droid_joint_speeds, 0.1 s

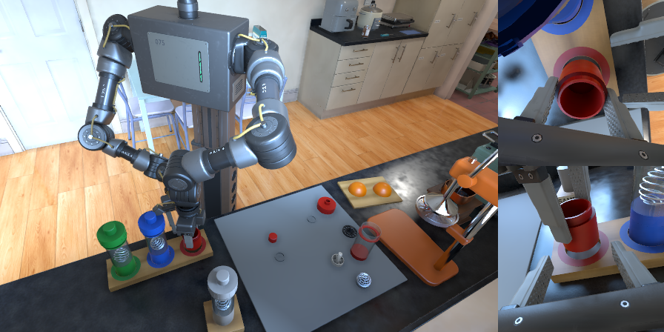R joints 41 5 -113 90 43 -38 -137, 438 155 56, 66 67 -34, 71 -70 0, 73. L joints 84 26 -113 100 -66 -10 89, 480 198 76, -1 0 -100, -97 -26 0, 56. Torso joints 933. Base. Camera 945 514 835, -73 -22 -65, -34 94 5

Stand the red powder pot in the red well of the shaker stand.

[0.00, 0.00, 0.00, 0.00, 0.00, 0.00, 0.00, 0.34, -0.07, -0.02, -0.02, -0.05, 0.04, -0.05, -0.03, 0.54, 0.000, 0.000, 0.000, 0.00]
